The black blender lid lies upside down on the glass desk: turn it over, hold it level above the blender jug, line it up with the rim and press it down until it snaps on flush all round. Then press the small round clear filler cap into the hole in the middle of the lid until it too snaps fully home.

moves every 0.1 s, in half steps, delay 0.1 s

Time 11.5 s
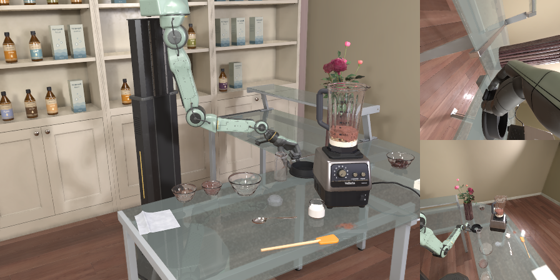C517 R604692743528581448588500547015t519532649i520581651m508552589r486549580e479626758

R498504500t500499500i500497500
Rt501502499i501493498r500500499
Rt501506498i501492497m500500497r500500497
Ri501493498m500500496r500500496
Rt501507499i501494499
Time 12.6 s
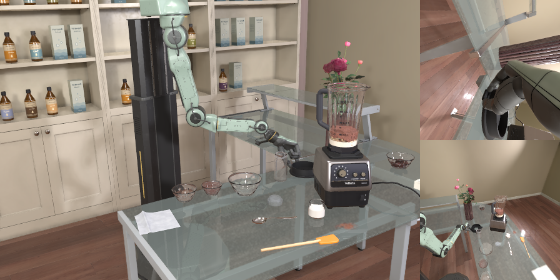C517 R604692743528581448588500547010t519535648i521577650m509552582r486550573e479626758

R494506499508500486500
R492506502506500491500
R493508507t502505499i501494498r500500499
R491508516t503506499i501493499m500501499r500500498
R488508523
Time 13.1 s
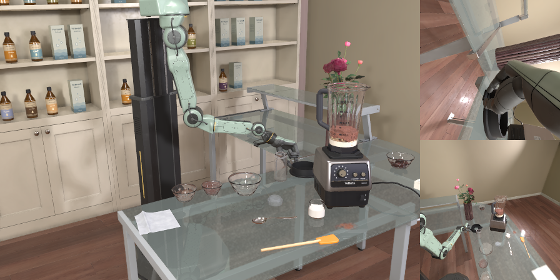C517 R603692744534581451588492547004t517539648i521572649m509552581r486550572e475626758

R483508526t503506499i501494499m500501497r500501497
R481508528i501495498m500500497
R484502525t502496502i499506501m500497506r500499507
R488502523t501492502i498510502m499499510r500500508
R491502516t502492502i499508502r500499507
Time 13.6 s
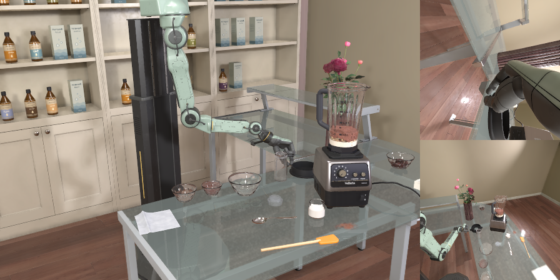C517 R599692751533581451588492547003t519540648i521573650m508551585r486549576e471627759

Rt500497501i500502501r500499504
Rt500501500i500499500m500501502
Rt499500500i500499500
R505486493503500504500t500497500i499504500
R511468484506500509500t500494500i499506500
